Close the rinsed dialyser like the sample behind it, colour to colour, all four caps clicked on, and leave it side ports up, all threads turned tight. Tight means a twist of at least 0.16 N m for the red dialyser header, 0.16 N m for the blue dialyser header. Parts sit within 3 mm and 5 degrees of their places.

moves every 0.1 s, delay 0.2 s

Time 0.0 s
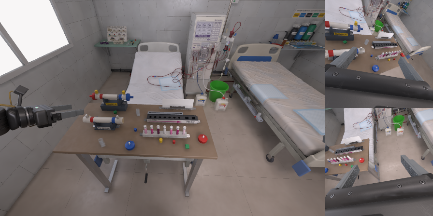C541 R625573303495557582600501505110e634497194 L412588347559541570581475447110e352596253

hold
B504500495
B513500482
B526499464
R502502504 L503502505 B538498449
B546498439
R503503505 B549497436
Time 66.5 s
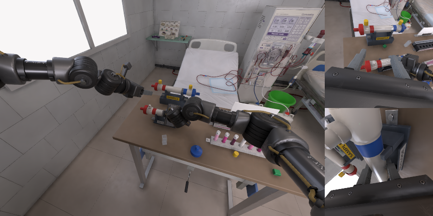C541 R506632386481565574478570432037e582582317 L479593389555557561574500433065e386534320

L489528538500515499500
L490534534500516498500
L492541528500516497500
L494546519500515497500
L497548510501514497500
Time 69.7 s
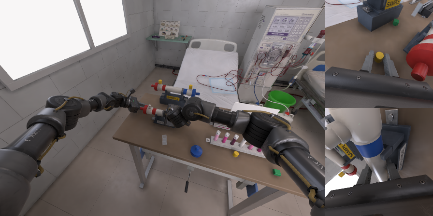C541 R506632386480565574478570432037e582582317 L476643411582552526530500405021e412579331

L500494502
L500482502
L499467501500501500500
L499455499500502500500
L498451492499503500500
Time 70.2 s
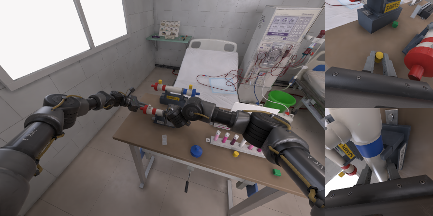C541 R506632386480565574478570432037e582582317 L476638412582552526530500405020e409573332

L496454480499503500500
L493462467500503500500
L490476457500503500500e459469480
L490486457499503500500e465476480
L493492466499503500500
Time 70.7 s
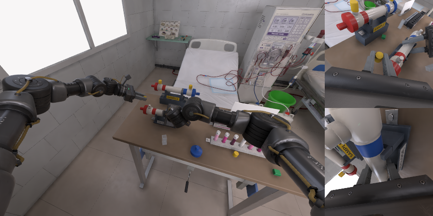C541 R506632386480565574478570433037e582582317 L474616404582552523527500404020e396556328

L496496480
L499499492
hold
L500502501
hold
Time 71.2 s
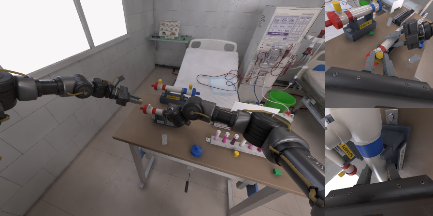C541 R506631386480565574478570433037e582581317 L471610388583552520523500403020e384548321

hold
hold
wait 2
L512502504501500499500
L523503506
L527504506501500499500
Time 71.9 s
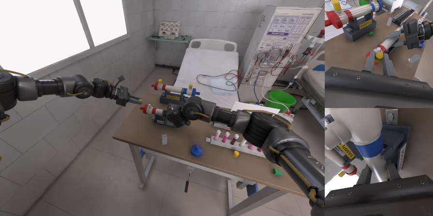C541 R506631386480565574478570433037e582581317 L471611388583552520523500403020e384548321

L525503506502500498500
L515506504
L506508502
L501508502
L500509501
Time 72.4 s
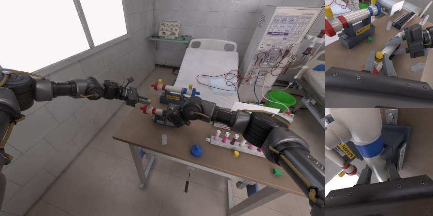C541 R506631386480565574478570432037e582581317 L482613391584549521523502403020e391551326

L500510501
L500511501
L499512501
L500512501
L499513501
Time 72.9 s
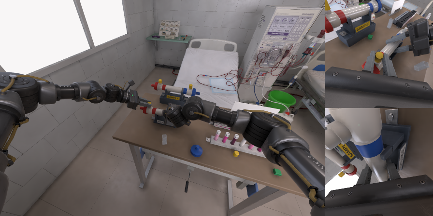C541 R506631386480565574478570432037e582581317 L483618391584549521523502403020e392554326

L499517502
hold
hold
L499512502
L499507502
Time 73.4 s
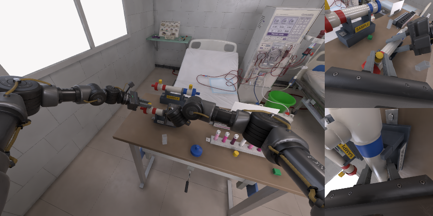C541 R506632386480565574478570432037e582581318 L483619391586547521523503403020e392557327

L499502501
L499498501
L499497501
hold
L499497501
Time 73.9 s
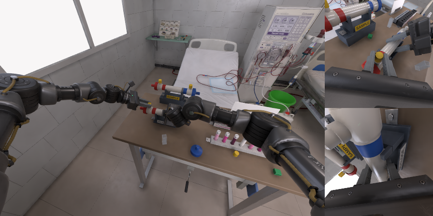C541 R506631385480565574478570432037e582581317 L483618390584550521523502403020e392555326

hold
R501507499499500499517 L499498501500500500534
L500498501
R501505500
hold
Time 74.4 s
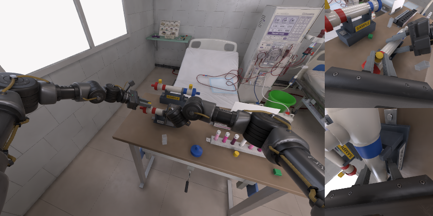C541 R506633385480565573478570432050e582582316 L483618391584550521523502403020e392555326

hold
hold
R500499500 L500499500
R499496499 L500489500
R499492497 L500476500499498500500
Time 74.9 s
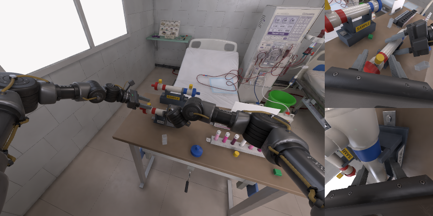C541 R506633385480565573478570432054e582582316 L483618391584550521523502403054e392554326

R501486491 L500462500490490499500e493476495
R504483483 L500453499480482497500e492470493
R509481476498500500500 L504449497472475494500
R514484472496498497500 L510453492468470493500
R518491470495490488500e509481503 L522465483466468491500
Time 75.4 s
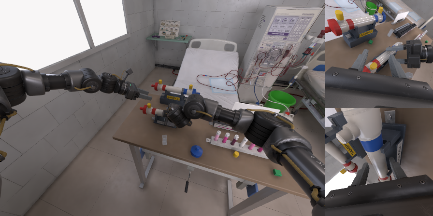C541 R507627380480566573478570431054e584581316 L483601391581552527540482410054e389546324

R521501469495480478500e509463505 L531485474467467490500
R524505469495471471500e512444506 L533509473468466489500
R525506469495465467500e509437505 L528527478469466487500
R527507468494461467500e509447501 L516544487470466485500
R526507467493459468500e510465497 L505552496471466484500
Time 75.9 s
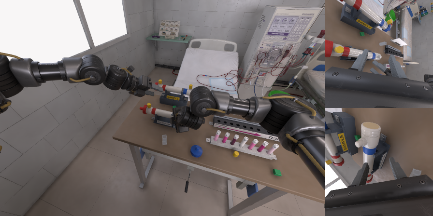C541 R517625364482577562525564427054e589566318 L496592380571558540569433473054e391538323

R525507467493458470500e510477496 L499553501472466483500
R525506467493456472500e510474495 L498550501473467482500
R525506468493455475500e510474494 L499541500476471483500
R524505469492454477500e509479494 L499527500481477485500
R521504471493454479500e511485494 L499514500489486491500
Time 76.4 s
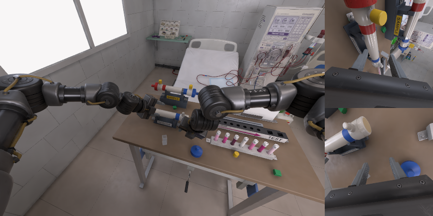C541 R531629347489590542593524473054e595547316 L498619378561561551538421549054e396556328

R518504475494454482500e509490495
R515503480495459485500
R512502484496465488500
R506501491497480494500
R502501498499493498500 L500500500
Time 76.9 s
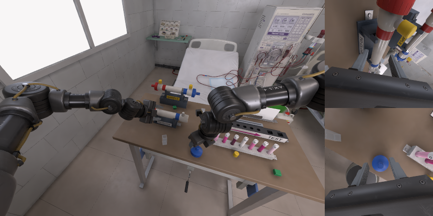C541 R541630334494597525587492550054e599539314 L498624378559561553520426564054e397563328

hold
R500500500
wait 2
L501499499
R500500501 L501498499
hold
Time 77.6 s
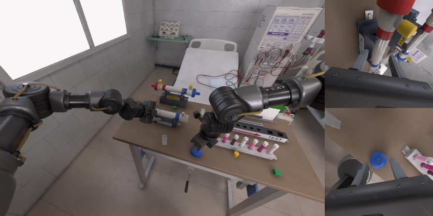C541 R542631332495597523580490560054e600539313 L498624378559561553520426564054e397563328

hold
hold
R500500500500500500516
hold
hold
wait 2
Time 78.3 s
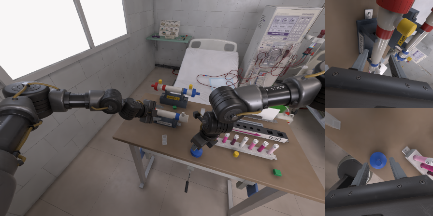C541 R542631333495597523580490560056e600539313 L498624378559561553520426564054e397563328

hold
R500502499498500500500 L502503502
R500507499494500499500 L507509506503500499500
R500512499490500498500 L511513510504501499500
R501516498487500497500 L513514512503501499500
R501518498487500497500 L512513512
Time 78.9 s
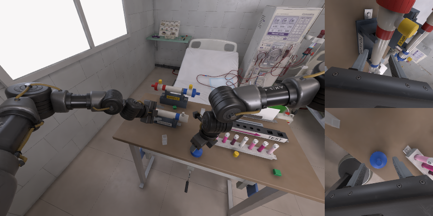C541 R542632333495598520580492560070e600540314 L499625380559560554520425563054e399564329

R501518498490500498500 L512512510
R500518499493500499500 L509508508
R500518499
R500514499
hold
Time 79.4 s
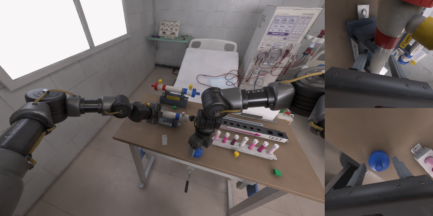C541 R542641332500600500580500561070e595546316 L506632385560558555520423561054e405570330

hold
hold
hold
R500500500500500500480 L501500500500500500460
L500500500500500500460
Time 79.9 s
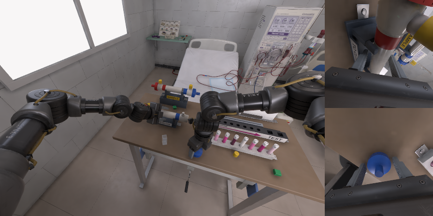C541 R542645331500600499580501561070e594549317 L506632385560558555519423561054e406571331

R500500500 L500500500500500500460e501496501
L500500500500500500460
hold
R500500500500500500494
R500495501 L500495499
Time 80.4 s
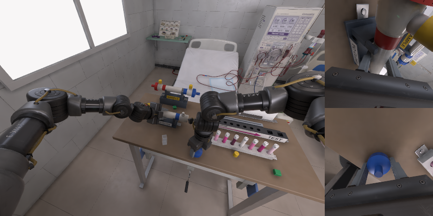C541 R542645332500600499580501561055e594549317 L506632385560558555519423561037e406570331

R500484501501500501500 L500484499
R499473505503496503500 L500473499499501499500
R498464511506488508500e518476490 L501470498495503497500
R497460516509480511500e528475485 L501474498491505494500
R497460520513474512500e533479482 L502481499487507493500
R496461521515471512500 L502486499486508492500
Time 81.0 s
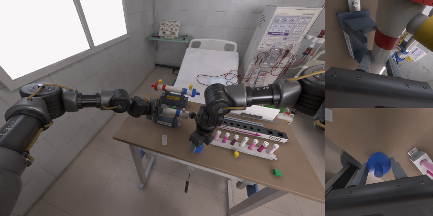C541 R541635334494600504574502567055e599542315 L506623385563559551519425563037e405564331

R496460522517471511500 L502488499486509492500
R496460521518471510500 L501488498486509492500
R496459521520472509500 L501487498485508492500
R496459521522473508500 L501486498485508492500
R497460520523474507500 L502487497486508492500
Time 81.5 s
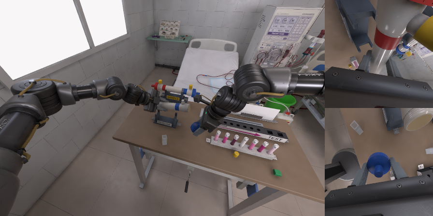C541 R539611346465591522527487595055e618533303 L507615384578558523520441579037e403561331

R497458521525475506500e522499482 L501487498486508492500
R497458521527476506500e519499483 L501487498486508492500
R496459520528478504500e516502486 L500488498488507493500
R496461520528479503500e512505490 L500490498491506495500
R493471518526481500500e506505496 L500493499495504497500
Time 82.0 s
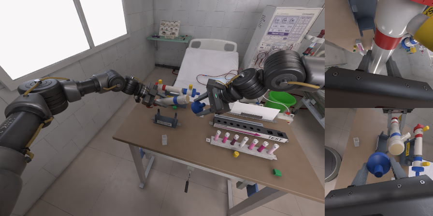C541 R537591357443574536491451586055e627533295 L507609383587549499524459588037e407562332

R488488516522484497500
R488500511515489496500 L499499500499500500500
R493503505507495497500
hold
hold
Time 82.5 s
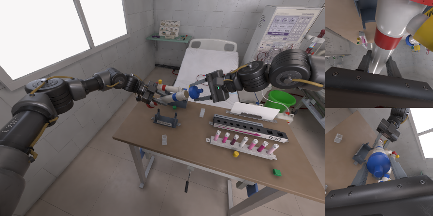C541 R533580366431557544468421552055e629535294 L507606383589544490527466590037e410562333

hold
hold
R495503503501499499500
R490506506502498498500
R490507506503497498500
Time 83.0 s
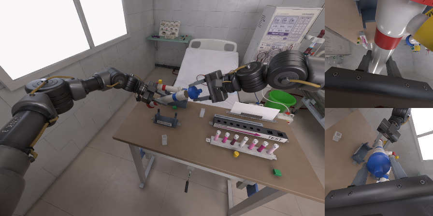C541 R532581366431557544466421550055e628535296 L507606383589544490527466590037e410562333

R492506505504497498500
R494505504504497497500
R494505504504497497500
R493505504503497498500
R493505503500500500500 L500500500501500499500
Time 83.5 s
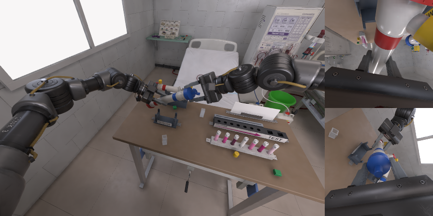C541 R528584369431558544461420544055e625536299 L507606383589544490527466590037e411562333

R496503502486511509500 L500500500503498498500
R498501500471524519500 L502498500505496497500
R499500499463531524500 L502497499506496496500
R498500499462532524500 L502498499506496496500
R499500500462532525500e501510501 L502498500506495496500
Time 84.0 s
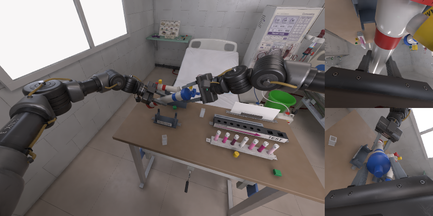C541 R526586370431558543484430569055e623541301 L507606383591542495523461589037e407565331

R499500500462532525500 L502498500507495496500
R498500500462532525500 L502498500507496496500
R498500499461533525500 L502498499506496496500
R499500500461532525500 L502498499506496496500
R499500500461532525500 L502498499507495496500
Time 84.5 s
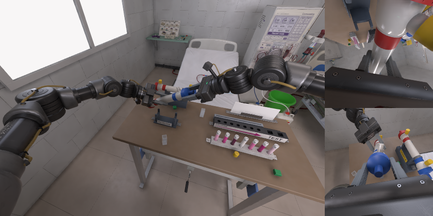C541 R526586370430558543545489588055e623545301 L507606384593536507513451586037e402569329

R499500500462532525500 L502498499507496496500
R498500500462532524500 L501498499507496496500
R498500500461532525500e498509501 L501498499506496496500
R499500500462532525500 L501498499506496496500e495507496
R499499500462532524500 L502498499507496496500
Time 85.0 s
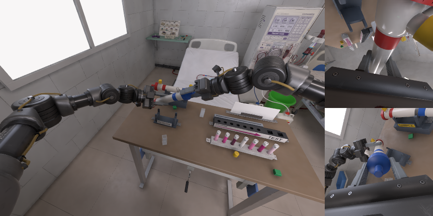C541 R526586370430557543569569521055e623553302 L507605385594528521500441581037e396576325

R499499500462532525500 L502498499507496496500
R499500500462532525500 L501499499506496496500
R499499500461533525500 L501498500507496496500
R499499500462533525500 L501498500507496495500
R499500500462532525500 L501498499506496496500
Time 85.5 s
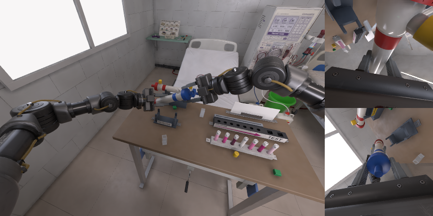C541 R526586370430557543522574437055e622558303 L507605385593519531489433573037e394580323

R500500500462532525500 L501498499506496496500
R500500500462532525500 L501498500506496496500
R500500500462532525500 L501498500506495496500
R499500500462532525500e496508502 L500498500506495496500
R499500500462532524500 L500498500506495496500
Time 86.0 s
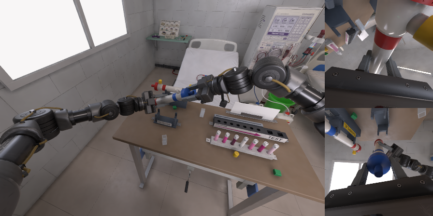C541 R526586370431557544458518411055e620564304 L508605385591510539480427565037e394585321

R499500500462532524500 L500498500506495496500
R500500500462532525500 L501498500506495496500
R500500500465529523500 L501498500506496496500
R500500500478519515500 L500498500504497498500
R499500500492507506500 L500499499
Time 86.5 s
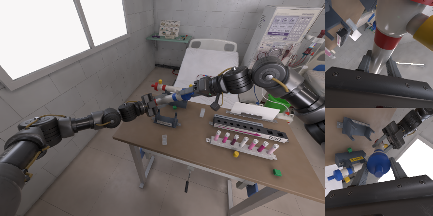C541 R526586370431558544428436472055e618569305 L507604386587498549468421553037e395593318

R499500499
R500500499500500500500
R500500500500500500510
hold
hold
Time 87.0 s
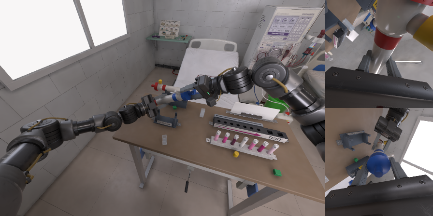C541 R526586370431558544432427489055e617570305 L507604386586495550466421551037e395594318

hold
R500499499503498498500
R500499499515487490500 L500500500498502501500
R500499499528476482500 L500500499495504503500
R500500500535471478500 L500500499494505503500
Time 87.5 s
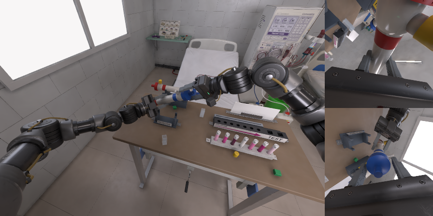C541 R526586370431558544431430483065e617569305 L508604385587496550467421551037e395593318

R500499500536470477500e507488497 L500500499494505503500
R500499499536470478500 L501500499494505504500
R500499499536470477500 L500500499494505504500
R500500499536470477500 L500500499494505504500
R500499500537470477500 L500500499495505504500
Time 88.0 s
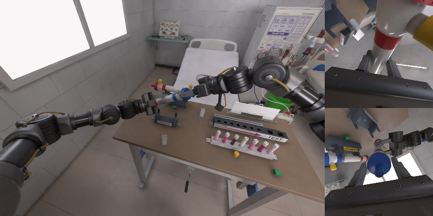C541 R526585370431557544442491419065e620564304 L508604385591506542477425562037e394587321

R500500500536470477500 L500500499495505504500e501485505
R500500499537470477500 L500499499494505504500
R500499499536470477500 L500499499494504504500
R500500499537469477500 L500500498494505503500
R500500500537469477500 L500500498494505503500
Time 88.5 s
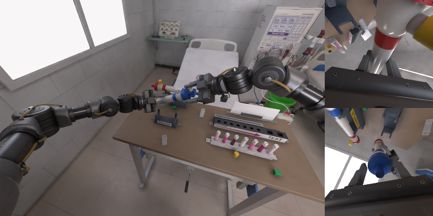C541 R526586370430557544495557418065e622561303 L508605385593516533487430571037e394581323

R500500500536470477500e503486499 L500500499494505504500
R500500499536471477500 L501500499495505504500
R500499499536470477500 L500500499495504504500
R500500499537469477500 L500500498494505504500
R500500500536470477500 L499499499494505504500
